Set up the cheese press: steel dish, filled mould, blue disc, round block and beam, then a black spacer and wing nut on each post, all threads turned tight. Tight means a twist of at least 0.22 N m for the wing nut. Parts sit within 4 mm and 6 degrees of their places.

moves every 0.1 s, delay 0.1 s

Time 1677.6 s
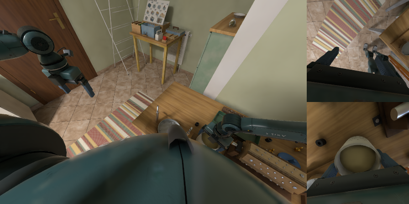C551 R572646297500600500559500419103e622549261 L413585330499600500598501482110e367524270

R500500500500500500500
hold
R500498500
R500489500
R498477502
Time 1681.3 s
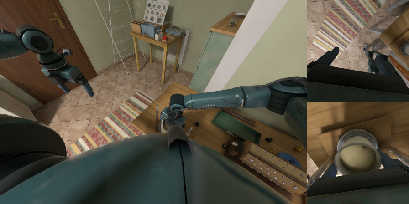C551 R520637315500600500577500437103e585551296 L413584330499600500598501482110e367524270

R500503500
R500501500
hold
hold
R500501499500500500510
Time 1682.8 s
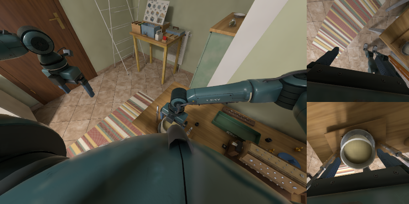C551 R520625315500600501578501437110e587546296 L413585330499600500598501482110e367524270

R502447500
R510450498499501500500
R521456495499502500495
R535472491500504500500
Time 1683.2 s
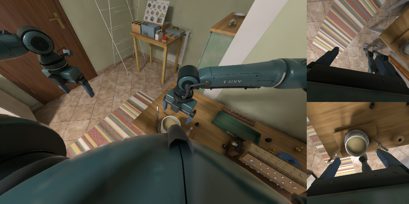C551 R524602314500600500577501436109e592533294 L413585330499600500598501482110e367524270

R546489488500505500495
R551502486499505500500
R552509486499505499495e536502462
R551511486500505499500e533503459
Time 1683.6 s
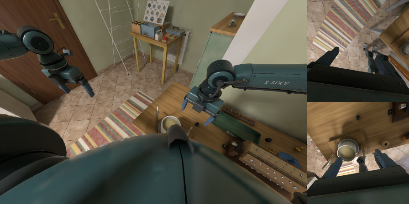C551 R544599309499600500572501431096e608530281 L413585330499600500598501482110e367524270

R550510487500505500495e533506454
R551510486500505500500e527507453
R551511486500505500495
R550511487500505500500
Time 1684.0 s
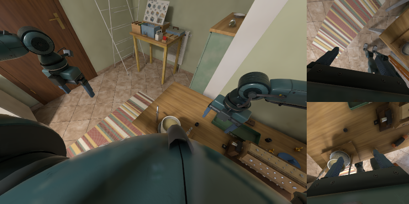C551 R566604303500600501567501425086e623532261 L413585330499600500598501482110e367524270

R550510487500505499495
R551510487500504499500
R551510487499505500495
R551511487500505500500
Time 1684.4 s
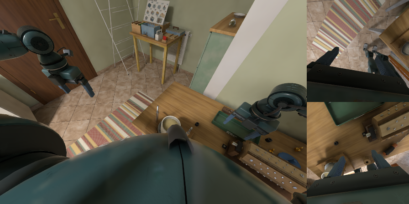C551 R589608297500600500561501421076e630536239 L413585330499600500598501482110e367525270

R551511487500505499495
R551510487500505499500
R551510488500505500495
R551510487500505500500
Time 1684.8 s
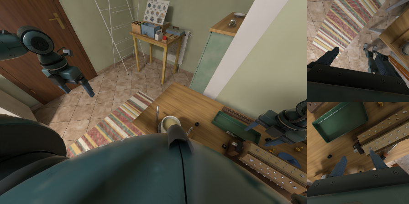C551 R612613291500600500555500416066e631538223 L413585330499600500598501482110e367524270

R551510487500505499495
R551510487500505499500
R551511487500505499495
R551510487500505499500
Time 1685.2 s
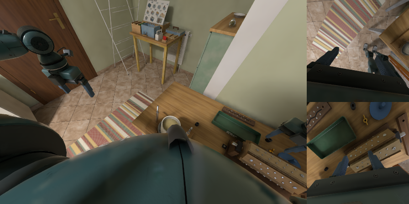C551 R635617285500600500548500412056e630539215 L413585330499600500598501482110e367524270

R551510487500505499495
R552510487501505499500
R552511487500505500495
R550514487500505500500
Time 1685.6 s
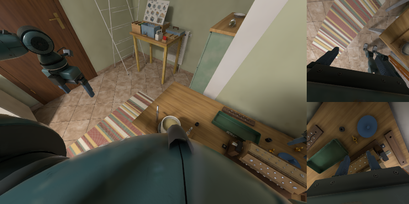C551 R657622278500600500541500409046e630539214 L413585330499600500598501482110e367524270

R547519488500504499495
R536529490500503499500e503504528
R522537494500502499495e500508531
R511534498
